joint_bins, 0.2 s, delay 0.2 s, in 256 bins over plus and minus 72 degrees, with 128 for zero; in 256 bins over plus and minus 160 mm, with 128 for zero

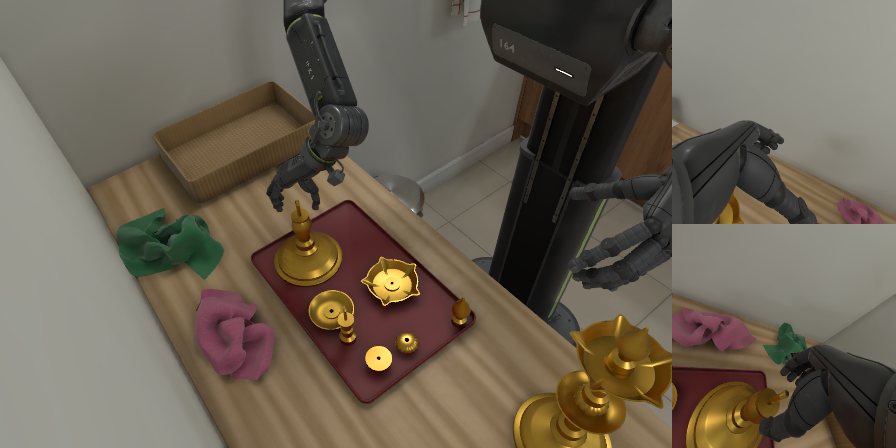R joints 93 33 -122 105 49 -78 126, 532 -174 1018, 1 0 -100, 77 -64 1, 56, tips 12 5 104, 17 73 105, 4 74 105, -11 74 102, -23 75 92. L joints -21 73 43 140 65 -63 101, 445 295 1300, 48 -66 -58, -79 -61 4, 81, tips 13 10 103, 18 -89 104, 3 -89 105, -11 -90 102, -24 -88 86. Torso joints 882. Base. Camera 815 431 1696, -34 -57 -75, -80 59 -8

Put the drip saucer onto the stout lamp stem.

129 128 127 128 128 128 128 177 128 128 128 128 128 128 128 128 128 128 128 128 128 128 128 128 128 128 128 128 128 128 255 128 128 128 128 128 128 128 128 128 128 128 128 128 128 128 128 128 128 128
